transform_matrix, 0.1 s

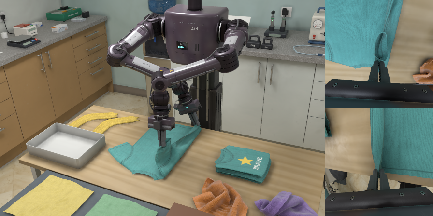R 248 85 47, 0 42 -91, 0 -91 -42, 4. L 564 53 113, 22 9 -97, -2 100 9, 3. Base. Camera 1690 683 985, -77 -42 -47, -46 89 -5
right matrix: 1.000 -0.002 0.003 0.248 -0.003 -0.907 0.421 0.085 0.002 -0.421 -0.907 0.047; gripper: 0.004
left matrix: -0.976 -0.023 0.216 0.564 -0.003 0.996 0.094 0.053 -0.218 0.092 -0.972 0.113; gripper: 0.003
base: 0.000 0.000 0.000

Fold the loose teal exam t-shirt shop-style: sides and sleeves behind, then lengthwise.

right matrix: 1.000 0.000 0.006 0.248 -0.003 -0.899 0.439 0.082 0.005 -0.439 -0.899 0.043
left matrix: -0.969 -0.043 0.243 0.564 -0.018 0.994 0.107 0.040 -0.246 0.100 -0.964 0.100; gripper: 0.004
